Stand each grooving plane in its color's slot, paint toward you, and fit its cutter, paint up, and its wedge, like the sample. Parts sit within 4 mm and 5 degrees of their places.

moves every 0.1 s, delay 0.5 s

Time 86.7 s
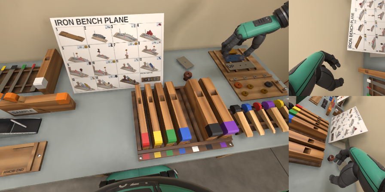C556 R584575345499600500402500519038t515520625i524574625m506573625r490541566l479539559e623533262 L388532337470586541438515423032t515477625i524430626m506430625r490460566l478460559e376506218

L496550506495511499500e502535521
L509545512495515500500e504530527
L519540518496517501500e506525531
L527533522497519502500e508520533
L531526524498520503500e509514535
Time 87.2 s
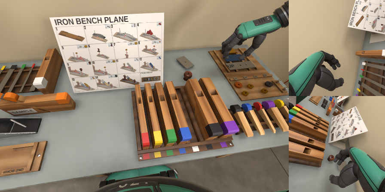C556 R584575345500600500402500519038t515520625i524574625m506573625r490541566l479539559e623533262 L356547329478589540446523419032t515477625i524430626m506430625r490460566l478460559e373528214

L534520524498520504500e510509536
L534512524499519505500e510504534
L534507522499519506500e511500532
L531504520500518506500e511498530
L528499518500516506500e511495527
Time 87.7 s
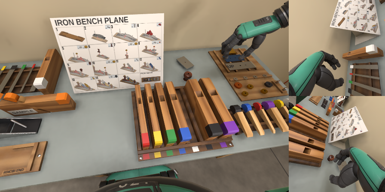C556 R584575345500600500402500519038t515520625i524574625m506573625r490541566l479539559e623533262 L361570335489592538427518434032t515477625i524430626m506430625r490460566l478460559e375543228

L525498515500514506500e510494524
L521496513500512505500e509493520
L517496510500510504500e507493516
L513496507501508504500
L509496505501506503500
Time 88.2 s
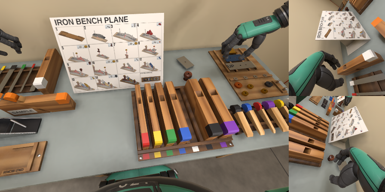C556 R584575345500600500402500519038t515520625i524574625m506573625r490541566l479539559e623533262 L378576347494592539408510463032t515477625i524430626m506430625r490460566l478460559e380545245

hold
hold
hold
hold
L500499500
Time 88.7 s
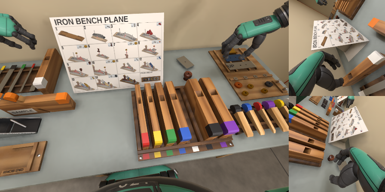C556 R584575345500600500402500519038t515520625i524574625m506573625r490541566l479539559e623533262 L388575353494592540402501482032t515477625i524430626m506430625r490460566l478460559e384541254

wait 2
L500510500t500502500i500498500m500498500
L500521500
L500532500t500504500i500496500m500496500
L500534500t501501500i500499500m500498500
L500532499499500501500t501504500i500496500m500496500
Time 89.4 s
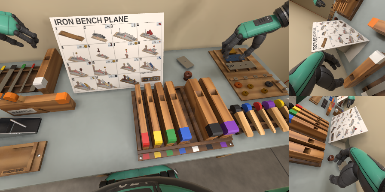C556 R584575345500600500402500519038t515520625i524574625m506573625r490541566l479539559e623533262 L389574354494591540401500485032t515477625i524430626m506430625r490460566l478460559e385541255

L501525499
L501514500m500498500
L500506500
hold
hold
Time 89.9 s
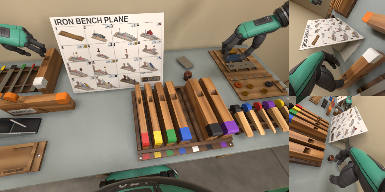C556 R584575345500600500402500519038t515520625i524574625m506573625r490541566l479539559e623533262 L389587354494591540401500485039t515480625i524427626m506426625r490460566l478460559e386545255

hold
L499509503
L498518506
L499523505e507504508
L500521503e505503504
L500513501
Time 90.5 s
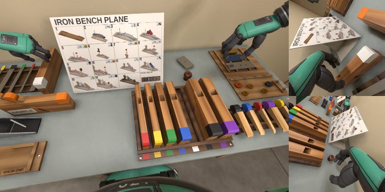C556 R584575345500600500402500519038t515520625i524574625m506573625r490541566l479539559e623533262 L389592354493592540401499485045t515483625i524423626m506424625r490460566l478460559e386548255

hold
hold
Lt500496500i500504500m500503500
Lt500494500i500509500m500508500
Lt500494500i500506500m500510500
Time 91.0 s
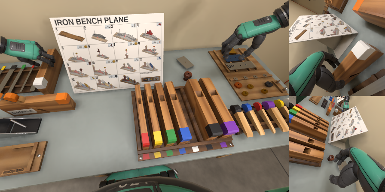C556 R584575345500600500402500519038t515520625i524574625m506573625r490541566l479539559e623533262 L388601356493592539401499485045t515483625i524423626m506424625r490460566l478460559e389550258

Lt500495500i500507500m500505500
Lt500495500i500501500m500499500
Lt500499500i500502500m500501500
Lt500488497i499507498m500508498r500499499l501500499
Lt502478493i498514496m500514495r500500497l501500498
Lt503471489i498517494m499516493l501500497
